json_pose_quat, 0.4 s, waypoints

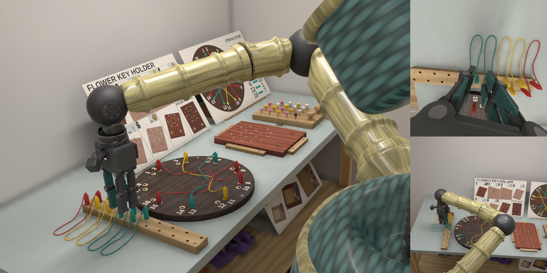R 702 -170 87, 0 -1 -100, 98 -18 0, 23. Camera -7 452 618, 55 -74 -39, -82 -57 -6
{"arm": {"position": [0.702, -0.170, 0.087], "rotation": [0.002, 0.769, 0.639, -0.004], "gripper": 0.023}}

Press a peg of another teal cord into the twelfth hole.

{"arm": {"position": [0.702, -0.168, 0.086], "rotation": [0.000, 0.767, 0.641, -0.006]}}
